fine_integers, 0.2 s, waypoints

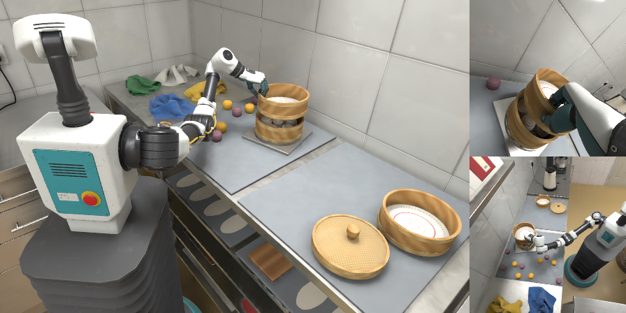R 613 -441 195, 6 -27 -96, 8 -96 28, 0, tips 17 37 124, 21 55 126, 4 50 123, -12 48 120, -28 51 109. Base. Camera -637 -423 759, 81 6 -58, 8 -100 1
61315,-44114,19508,28603,1265,644,0,1659,3730,12382,2108,5486,12625,438,4969,12327,-1223,4822,12049,-2774,5079,10924,0,0,0

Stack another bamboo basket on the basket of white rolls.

61766,-43592,17940,28550,1378,739,0,1518,7233,10581,1872,2966,11408,432,4530,12011,-1141,4530,11921,-2677,4888,10870,63,-60,0
